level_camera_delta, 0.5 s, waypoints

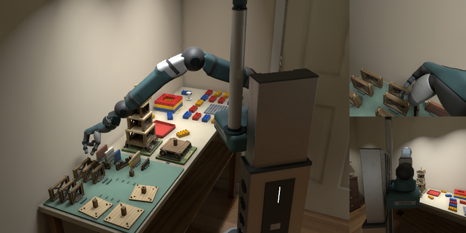R -390 802 1325, -23 88 -42, -90 -3 43, 4, tips 15 33 124, 16 60 125, 6 43 74. Base. Camera 931, -1 44 90, 100 3 0

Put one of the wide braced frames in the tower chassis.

R466533501500500499502t500498501i500502500m499500500 B500500500
